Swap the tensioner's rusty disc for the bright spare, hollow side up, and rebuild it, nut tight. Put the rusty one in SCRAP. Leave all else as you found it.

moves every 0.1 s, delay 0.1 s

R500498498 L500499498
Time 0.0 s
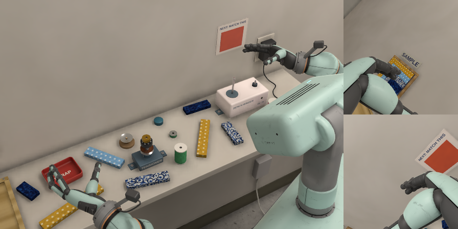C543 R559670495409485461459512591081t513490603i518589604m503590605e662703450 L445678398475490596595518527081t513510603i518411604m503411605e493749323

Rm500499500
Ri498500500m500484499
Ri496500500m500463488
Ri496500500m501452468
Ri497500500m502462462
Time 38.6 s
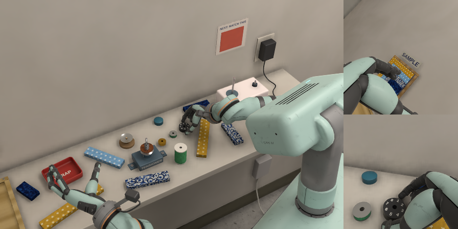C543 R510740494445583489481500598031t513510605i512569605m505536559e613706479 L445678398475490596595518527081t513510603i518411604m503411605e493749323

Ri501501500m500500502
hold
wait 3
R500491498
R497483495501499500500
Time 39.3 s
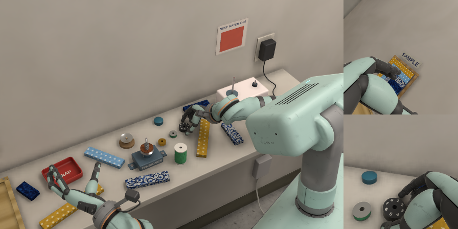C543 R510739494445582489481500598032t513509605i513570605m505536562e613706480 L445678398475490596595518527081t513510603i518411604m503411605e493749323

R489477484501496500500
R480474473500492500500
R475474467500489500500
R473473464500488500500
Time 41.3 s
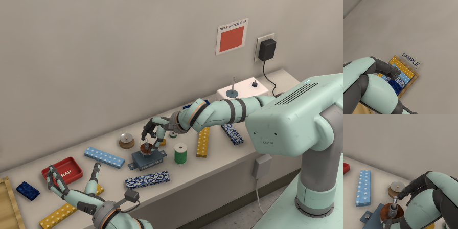C543 R481726460451583472450500587024t513514605i513565605m505536562e582707478 L445679398474490596595518527081t513510603i518411604m503411605e494749323

Rt500504500i500495500m500500501
Rt500501500i500499500
Rt500503499i500497499m500500499
R501498500t500503500i500496500
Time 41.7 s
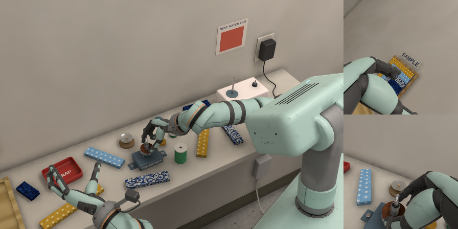C543 R481726460451583472450500587018t513518604i513560605m505536562e582707478 L445678397474490596595518527081t513510603i518411604m503411605e494749323

Rt500505500i500495500
hold
R501499500t500504500i500495500m500500501
Rt500504500i500495500
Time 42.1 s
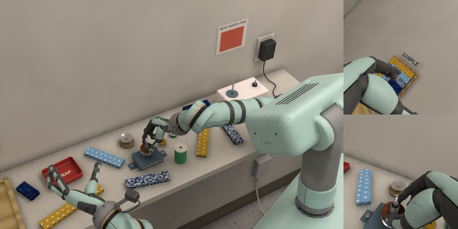C543 R481726460451583472450500587011t513522605i513555605m505536562e582707478 L445678397475490596595518527081t513510603i518411604m503411605e494749323

Rt500504500i500495500
R501498499t500504500i500495500
Rt500504500i500495500
Rt500504500i501495500
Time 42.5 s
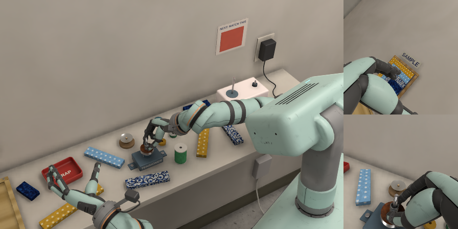C543 R481726460451583472450500587005t513526605i513550606m505536563e582707478 L445678398474490596595518527081t513510603i518411604m503411605e494749323

Rt500501499i500498499
Rt500503499i501497499m500500498
Rt500505499i500496499
Rm500500497
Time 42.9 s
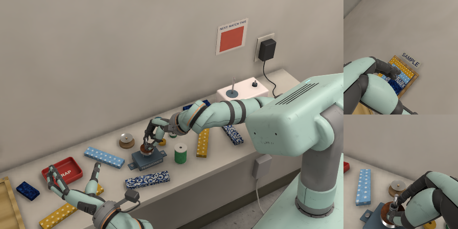C543 R481726460451583472450500587004t513526604i513549606m505536562e582707478 L445678398474490596595518527081t513510603i518411604m503411605e494749323

Ri500495499
hold
hold
hold
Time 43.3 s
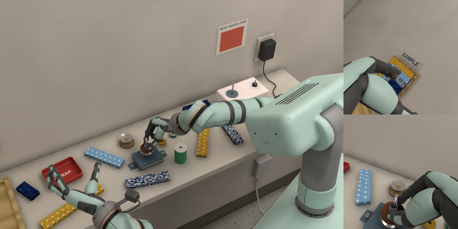C543 R481726460451583472450500587003t513527605i513549606m505536560e582707478 L445678398474490596595518527081t513510603i518411604m503411605e494749323

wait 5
R501492499
R501485499
R500483499
R500484499
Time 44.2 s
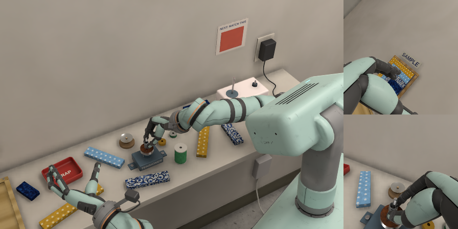C543 R481722460451582472451500587003t513527605i513549606m505536560e581705479 L445678398474490596595518527081t513510603i518411604m503411605e494749323

R501488499
hold
hold
hold
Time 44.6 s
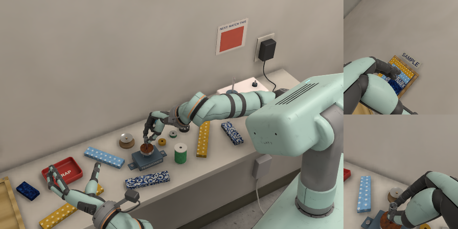C543 R481718460451583472451500587003t513527605i513549606m505536560e581703479 L445678397474490596595518527081t513510603i518411604m503411605e494749323

R501503499
R501507499
R500510499
R500510499
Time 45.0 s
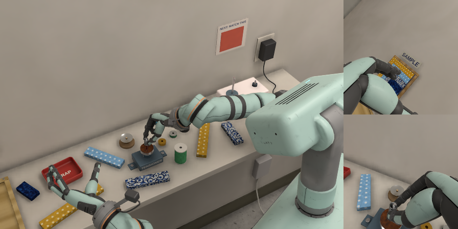C543 R481722460451583472450500587003t513527605i513549606m505536560e581705479 L445678398475490596595518527081t513510603i518411604m503411605e494749323

R501510499
R501508499
R501504499
hold
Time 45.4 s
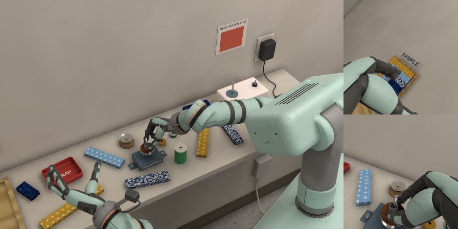C543 R481726460451583472450500587003t513527605i513549606m505536560e582707478 L445678398475490596595518527081t513510603i518411604m503411605e494749323

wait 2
Rt500502499i500498499
Rt500499500i500499500
Ri500501500
Rt500498500i500502500
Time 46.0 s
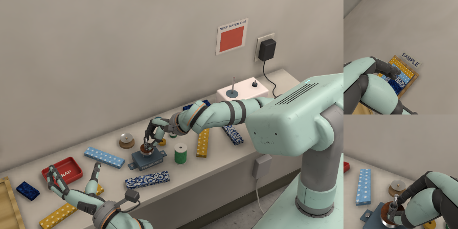C543 R481726460451583472450500587004t512526605i513549606m505536560e582707478 L445678398474490596595518527081t513510603i518411604m503411605e494749323

Rt500498500i500503500
Rt500497500i499503500
Rt500492500i499509500m500500501
Rt500495500m500500502
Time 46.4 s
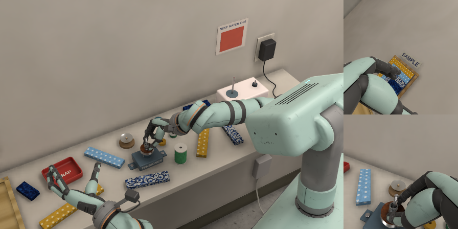C543 R481726460451583472450500587008t512524605i513552606m505536560e582707478 L445678397474490596595518527081t513510603i518411604m503411605e494749323

hold
hold
Rm500500501
hold
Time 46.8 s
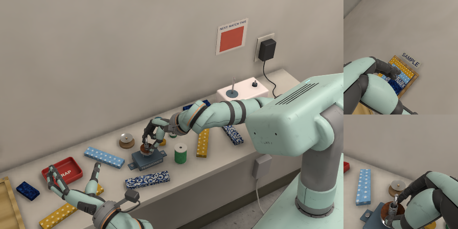C543 R481726460451583472450500587016t512519605i512559606m505536562e582707478 L445678397474490596595518527081t513510603i518411604m503411605e494749323

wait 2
R500498499
R499499499
R499499498
hold
R501498499
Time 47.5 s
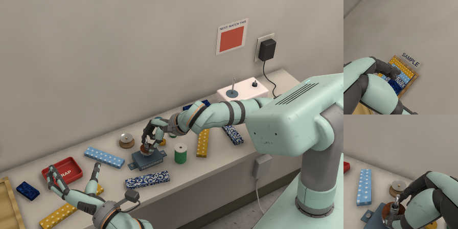C543 R480726460451583472450500587016t512519605i512559606m505536562e582707478 L445678397475490596595518527081t513510603i518411604m503411605e494749323

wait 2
Rt501506500i501492500
R501498498
Rt501506500i501492500
Rt500505499i501492499
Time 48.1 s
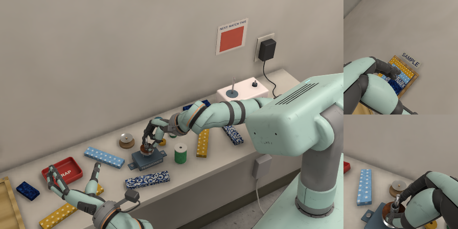C543 R481726460451583472451500587008t513524605i513552606m505536562e582707478 L445678397474490596595518527081t513510603i518411604m503411605e494749323

R501499499t500505500i501492500
Rt499505500i500494500
Rt499500500i500497499
Rt500502499i501494498m500500499
